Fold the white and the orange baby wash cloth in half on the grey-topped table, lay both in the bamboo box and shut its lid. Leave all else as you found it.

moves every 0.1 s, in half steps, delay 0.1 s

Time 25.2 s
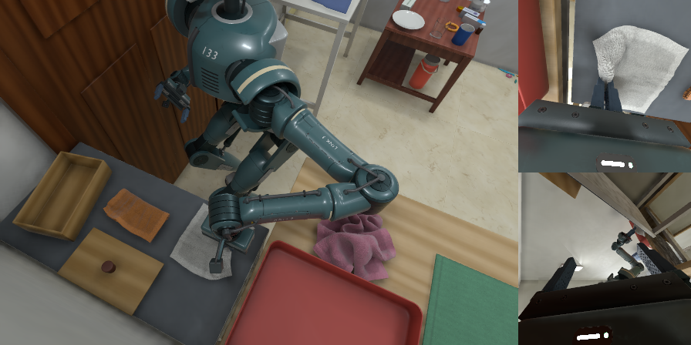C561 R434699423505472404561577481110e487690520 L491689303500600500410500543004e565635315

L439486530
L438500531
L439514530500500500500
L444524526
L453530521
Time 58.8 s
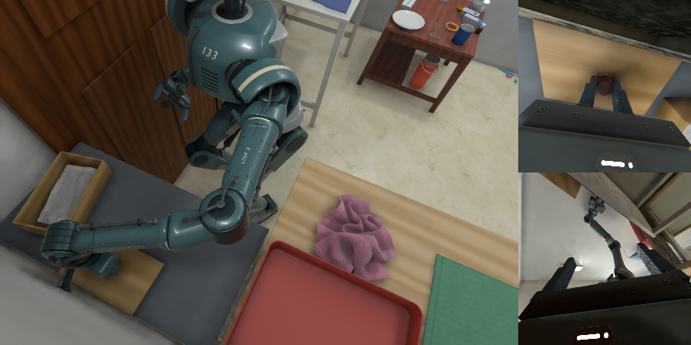C561 R434699423505472404561577481110e487690520 L419696290500600500409500542027e493633299

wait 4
L502500499
hold
hold
hold
L502492503
L505482506
L505462514
L506446521e512474499
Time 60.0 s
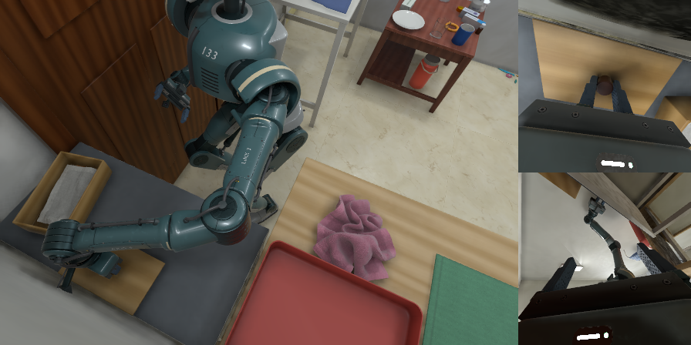C561 R434699423505472404562577481110e487690520 L419695290500600500409500542027e494633299

L507428532501504502500e514466499
L505420542501510502500e508464501
L489436551500520500500
L473458559499530498500
L461476564502538499500
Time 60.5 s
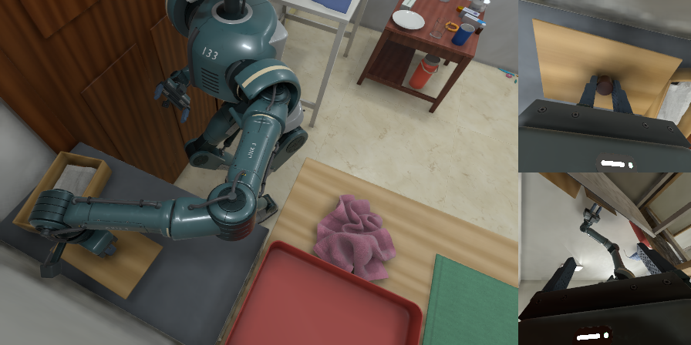C561 R434699423505472404561577481110e487690520 L420678299499600500413499549027e495625299

L458484560500540500500
L460490556500540500500
L461490554500538500500
L462492552501538502500
L464494551500538500500e460492521
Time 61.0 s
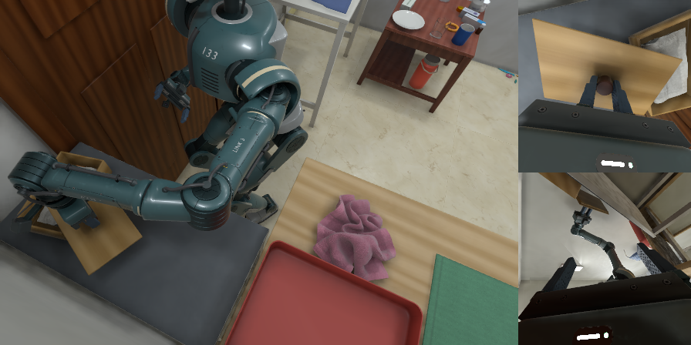C561 R434699423505472404562576481110e487690520 L409674314500600500435500576027e484624303

L465496550500538500500e462490522
L467496549500538500500
L468498547500540500500
L469498545498538501500
L469500545498538501500
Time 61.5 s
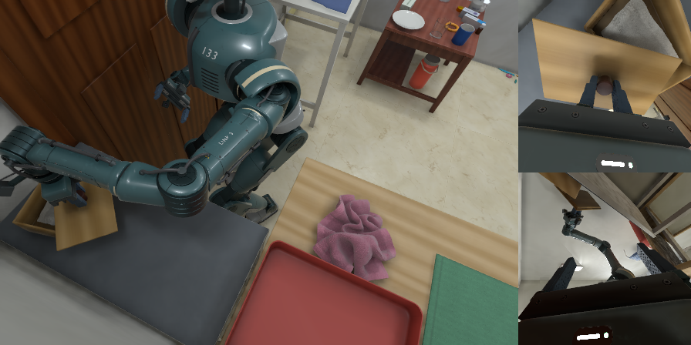C561 R434699423505472404561576481110e487690520 L400674327500600500466500594027e473623309

L470500543500538500500
L471500541500538500500
L471498541500538500500
L472498539500536500500
L475500537500532500500
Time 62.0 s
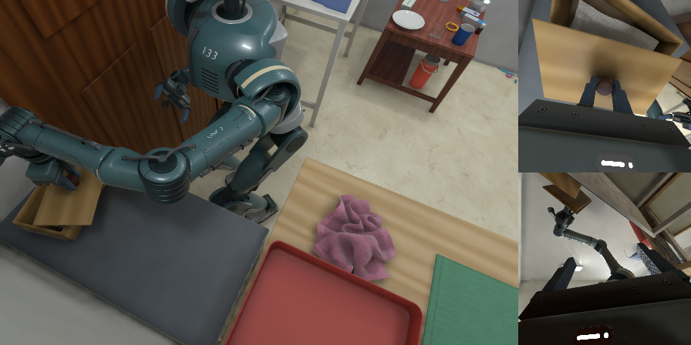C561 R434699423505472404562577481110e487690520 L392674339500600500501500600027e464623316

L481500528501524502500
L488500517501516502500
Le496490505
L500498503
L500496500
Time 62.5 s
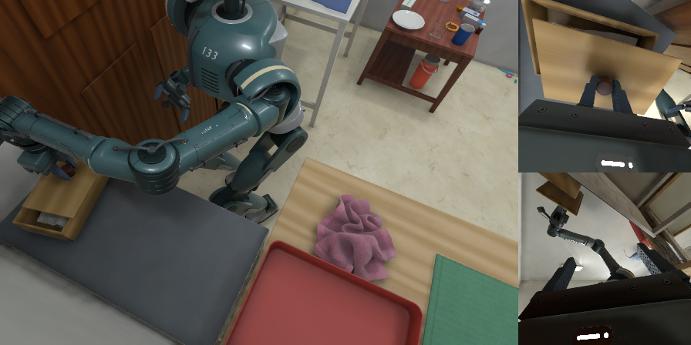C561 R434699423505472404562576481110e487690520 L388674345500600501521499598027e459623320

hold
L499498498
L495500494
L487502487
L474504477
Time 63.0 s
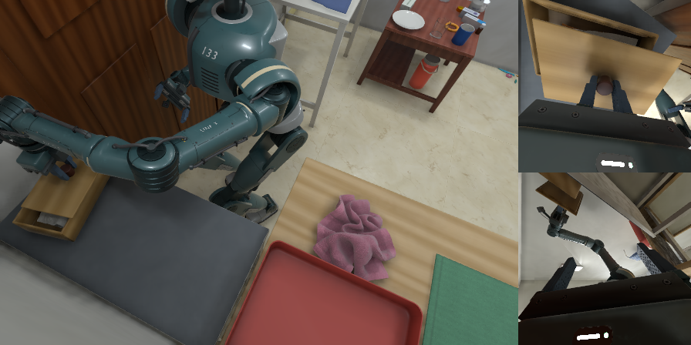C561 R434699423505472404561577481110e487690520 L387674344499600501520499598027e459623320

L464508470
L465516471
L476522478
L489524489
L496524495
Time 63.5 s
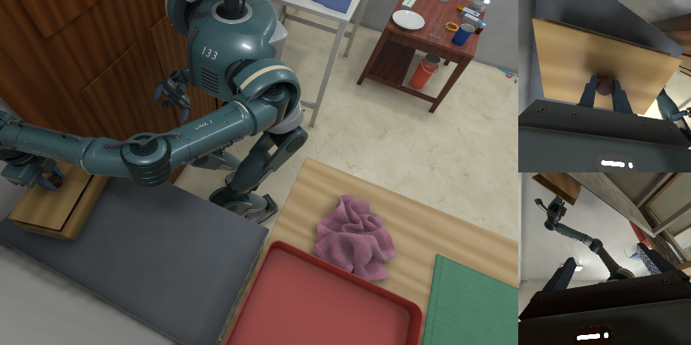C561 R434699423505472404562576481110e487690520 L380678338500600501520499598027e454626325

L499518498
L500514500
hold
L500506500499500498500
hold
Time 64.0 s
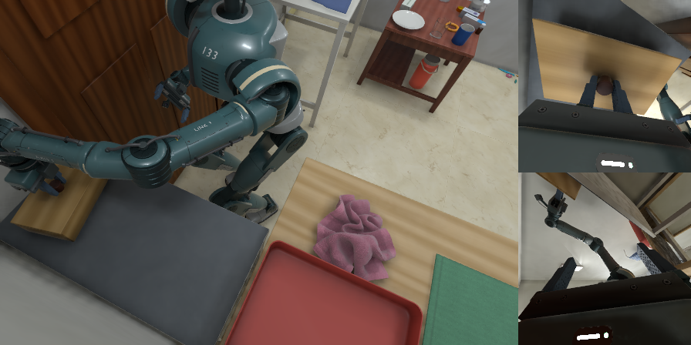C561 R434699423505472404561577481110e487690520 L379682337499600501520500598027e454628325

hold
L500500500500500500500
hold
hold
hold
L500498500
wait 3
L500498500500500500518
L500500500
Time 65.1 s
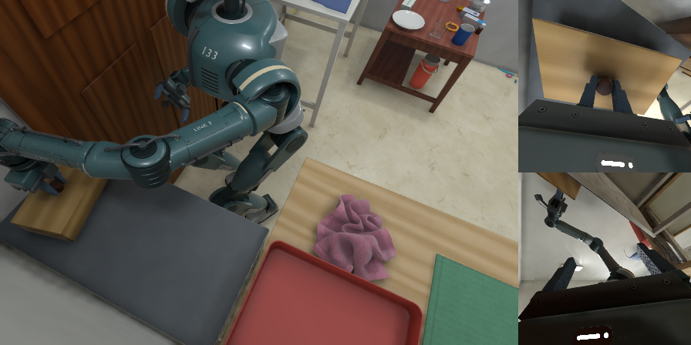C561 R434699423505472404562576481110e487690520 L379682337500600500521500598028e454628325

hold
hold
L500500500500500500525
L501498502
L503494500
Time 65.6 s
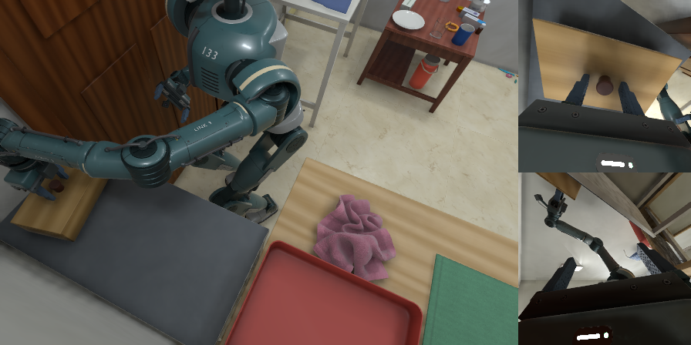C561 R434699423505472404561577481110e487690520 L379682337500600500520500598058e454628325

L503482500
L502464499
L510444503
L526432505
L548432506
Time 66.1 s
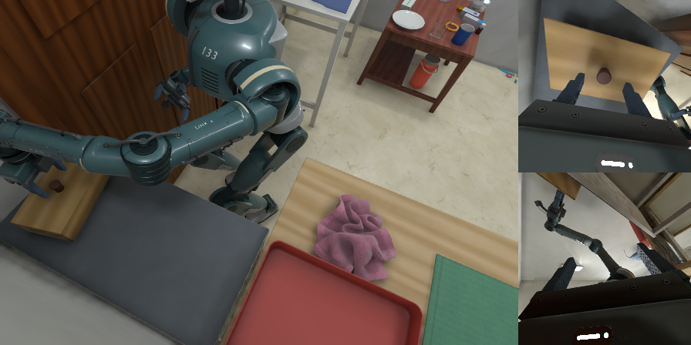C561 R434699423505472404562576481110e487690520 L381673338499600500521500598070e455625325

L567438508e550464456
L577444511
L577450511
L567458508
L553468507
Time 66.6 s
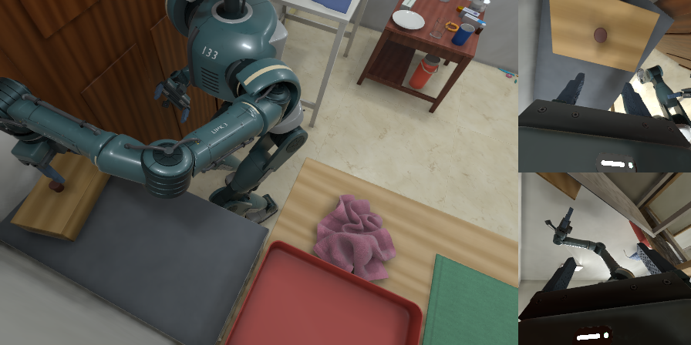C561 R434699423505472404561577481110e487690520 L399657340499600500521500598070e467617314

L538478506
L524484504
L512492503
L506498501
hold
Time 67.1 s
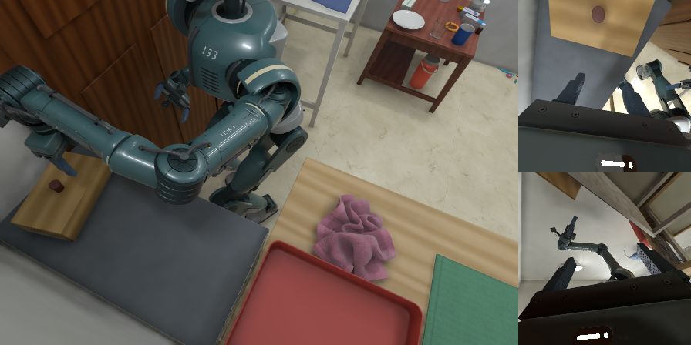C561 R434699423505472404561577481110e487690520 L406653341499600500520500598070e473615311

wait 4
L497500500
hold
L498500501
hold
hold
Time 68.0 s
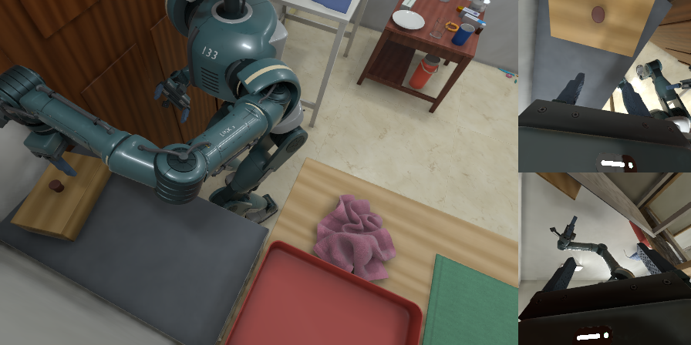C561 R434699423505472404561577481110e487690520 L406653341500600500520500598070e473615311

hold
hold
hold
hold
hold
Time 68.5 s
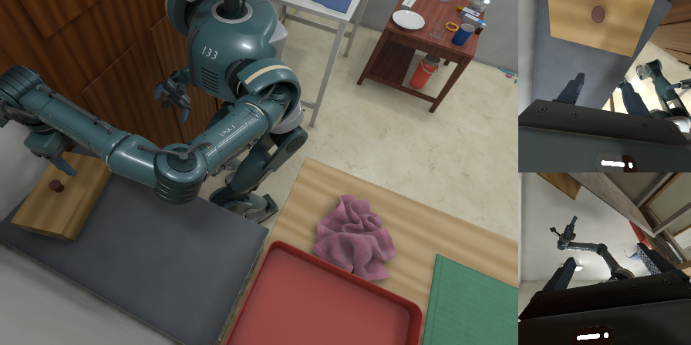C561 R434699423505472404561577481110e487690520 L406653341500600500520500598070e473615311

done
